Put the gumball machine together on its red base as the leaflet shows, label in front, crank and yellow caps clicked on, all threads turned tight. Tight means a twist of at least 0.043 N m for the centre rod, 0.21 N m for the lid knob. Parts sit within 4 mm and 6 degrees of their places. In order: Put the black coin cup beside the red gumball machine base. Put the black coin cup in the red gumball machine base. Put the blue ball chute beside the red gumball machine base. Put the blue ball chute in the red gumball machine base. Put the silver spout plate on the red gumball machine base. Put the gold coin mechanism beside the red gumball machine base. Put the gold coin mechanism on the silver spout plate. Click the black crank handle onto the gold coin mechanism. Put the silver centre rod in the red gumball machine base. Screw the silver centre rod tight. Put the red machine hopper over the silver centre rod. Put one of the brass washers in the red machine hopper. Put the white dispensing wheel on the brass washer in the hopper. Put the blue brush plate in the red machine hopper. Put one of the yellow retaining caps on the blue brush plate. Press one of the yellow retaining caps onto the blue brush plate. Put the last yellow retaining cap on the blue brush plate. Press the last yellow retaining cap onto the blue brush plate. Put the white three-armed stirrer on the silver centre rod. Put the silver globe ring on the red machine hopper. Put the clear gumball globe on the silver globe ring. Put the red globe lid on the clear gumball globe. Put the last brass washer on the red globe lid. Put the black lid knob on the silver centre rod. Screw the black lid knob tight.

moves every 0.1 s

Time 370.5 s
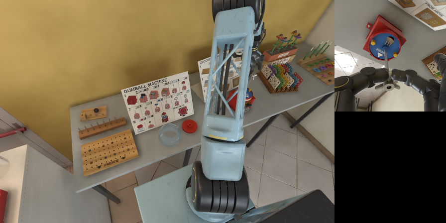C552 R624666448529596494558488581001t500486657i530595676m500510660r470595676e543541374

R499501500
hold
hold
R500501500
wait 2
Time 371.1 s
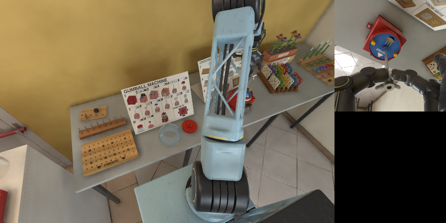C552 R623666448529596494558488581001t500486657i530595676m500510660r470595676e542540373

R500496500
R500492500
R500492500t500502499m500495497
Rt500501500i500504498m500497498r500504498
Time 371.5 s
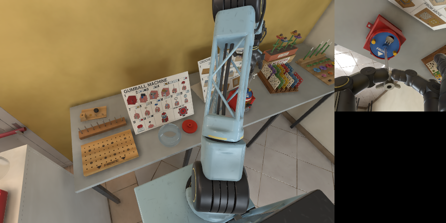C552 R623663448529596494558488581002t500486657i530595676m500510660r470595676e542539373

Ri500509496r500509495
Ri500511494r500511494
Ri500509495r500509495
R499501500502500502500i500506496r500507496
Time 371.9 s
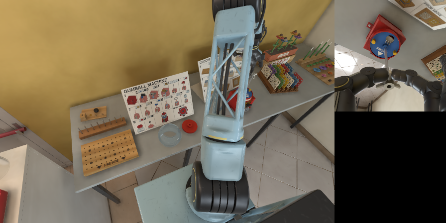C552 R623663448529596494558488581002t500485658i530605671m500511660r470605671e542539373

R499502501504500505500
R499502500504500506500i500503498
R499502501504501505500
R499504501503500503500
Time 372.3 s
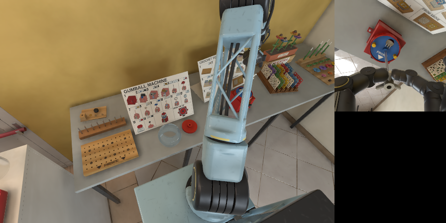C552 R623665448523597498559488580002t500485658i530609669m500511660r470609669e546538370

R499505501502500502500
R500504500
R499503500
hold
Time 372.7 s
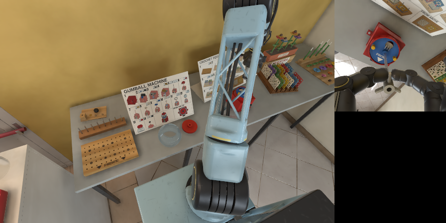C552 R623666448521598500559487579002t500485658i530609668m500510659r470609669e548538370

Rt500502499i500498501m500496499r500499501
Rt500503499i500496503m500495498r500496502
Ri500493504r500494504
R499501500i500492505m500494498r500493504
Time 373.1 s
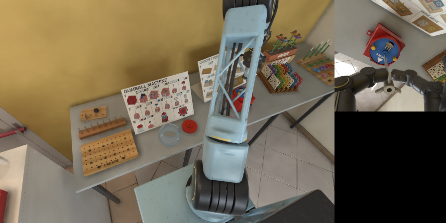C552 R623666448521598500559487579002t500485657i530606671m500510660r470606671e548538370

Ri500493504r500493504
R499501499i500493503
Rt500503498r500495502
R500501499i500496502r500496502
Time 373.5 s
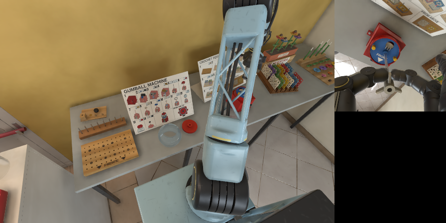C552 R623666448521598500559487579002t500485658i530597675m500510660r470599675e548537370

R501501499
R501501500r500497501
hold
R501501501
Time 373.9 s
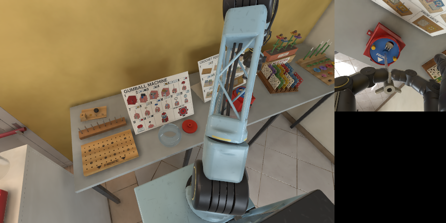C552 R623666448521598500559487580001t500485657i530595676m500510660r470595676e548538370

R500501501
hold
R499501500
hold
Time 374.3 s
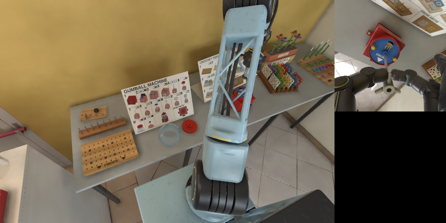C552 R623666449521598500559487579001t500485657i530595676m500510660r470594676e548538370

hold
R500501499
hold
hold
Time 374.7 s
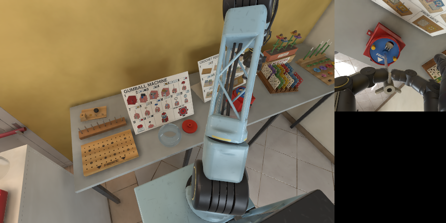C552 R623666448521598500559487579001t500485657i530595676m500510660r470594676e548538370

hold
R500496500
R500492500
R500492500t500503499m500496498r500501500
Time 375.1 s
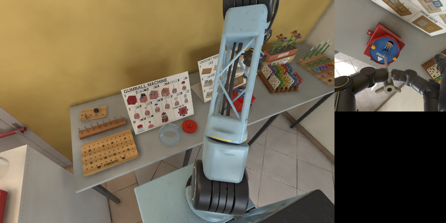C552 R623664448521598500559487580002t500485657i530595676m500510660r470594676e548537369

Rt500502500i500504498m500497499r500505498
R500500500i500509495m500498499r500509496
Rt500502499i500511494r500511494
Ri500510495r500509495
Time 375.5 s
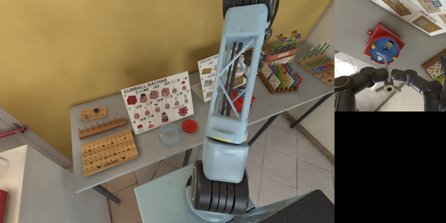C552 R623664448521598500559487580003t500485658i530604672m500511660r470604672e548537369

R501500499502498499500i500507496m500497498r500507496
R502500498504497498500
R501502497504497498500
R501504498503498499500
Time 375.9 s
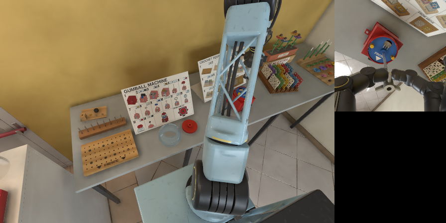C552 R623664448523597505556483581002t500485658i530609669m500511660r470609669e547535367

R501505499
hold
Ri500499500m500496498
Ri500497502r500498501
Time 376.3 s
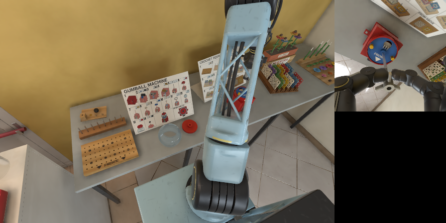C552 R623665448523597506556482581002t500485658i530608669m500511660r470609669e548535367

R500502500t500503498i500495503m500495497r500496502
R500513500i500493504m500494497r500494504
R500525500i500492504r500492504
R501536500i500492504r500493504
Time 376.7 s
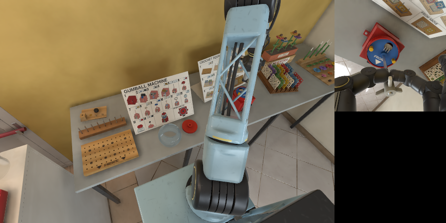C552 R623672448523597506556482581000t500487656i530601673m500507658r470601673e548537369

R500541501t500502500i500494503
R499539500i500497502r500496502
R499534500t500502500m500497499
R499527500i500499501r500497501
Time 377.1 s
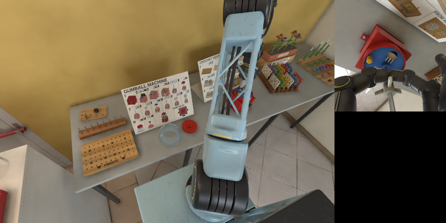C552 R623687448523597505556482581000t500487657i530597676m500507658r470597675e551544376

R499522500i500499500
R499516500t500501500i500503498m500499500r500503498
R500510500i500508496r500508496
R501504500i500510495r500510495
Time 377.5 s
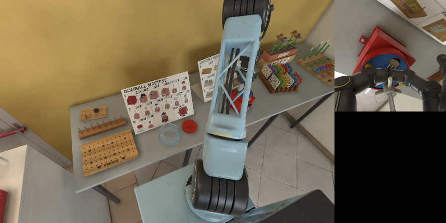C552 R623693448523597506556482581000t500487657i530601673m500507659r470601673e552548378

Ri500509495r500509495
R500500500i500506496r500507496
Ri500504497
Ri500503498r500503498
Rt500499500i500505497m500501500r500505497
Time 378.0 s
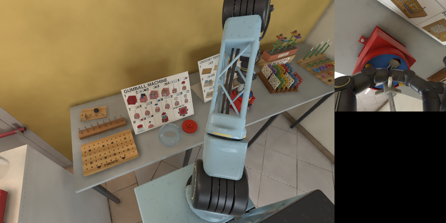C552 R623693448523597506556482581000t500487657i530609668m500507659r470609669e552548379

Rt500496501i500510493m500506501r500511492
Rt500494501i500513491m500509501r500513490
Ri500512491m500508500r500511491
Rm500505500
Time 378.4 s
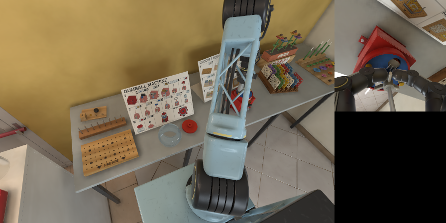C552 R623693448523597506556482581009t500483658i530622659m500514660r470622659e552548379

hold
Rt500499500
R500499500
R500494500
R500488500
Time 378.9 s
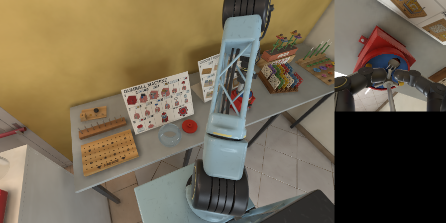C552 R623693448523597506556482581012t500481658i530624658m500516660r470624657e552548378

R500478500
R500469500
R500458500
R499451500
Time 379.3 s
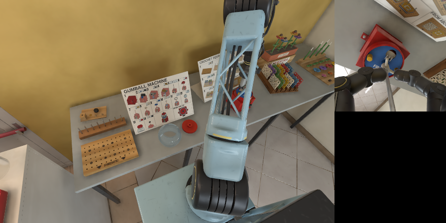C552 R623681448523597506556482581012t500481658i530624658m500516660r470624657e550541373

R499447500
R500448500
R501453500
R500461500
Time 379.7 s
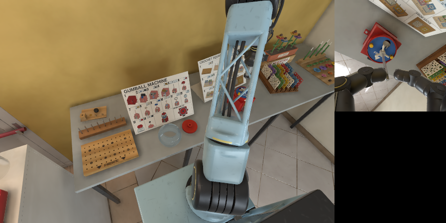C552 R623659448523597506556481581012t500481658i530624658m500516660r470624657e547532365

R500476500
hold
hold
hold
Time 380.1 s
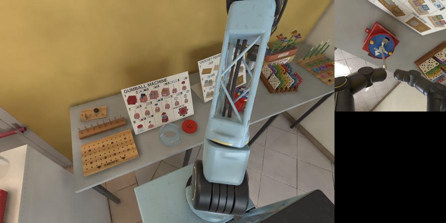C552 R623653448523597506556482581012t500481658i530624658m500516660r470624657e547530362

hold
B495500496
B487500488
B477500479
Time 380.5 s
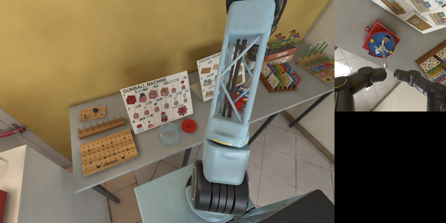C552 R623654448523597506556482581012t500481658i530624658m500516660r470624657e547531362

B468501469
R501499499 B458502461
B450502454
R502499498 B443503450
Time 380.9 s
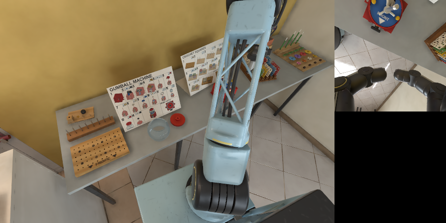C552 R623654448523597506556482581012t500481658i530624658m500516660r470624657e546531362

B438503444
B433504440
R500500499 B429504437
B427504435
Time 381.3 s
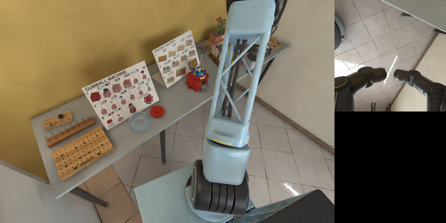C552 R624654448523597506556482581012t500481658i530624658m500516660r470624657e547531362

B426504435
B427505434
B429505436
B433504441
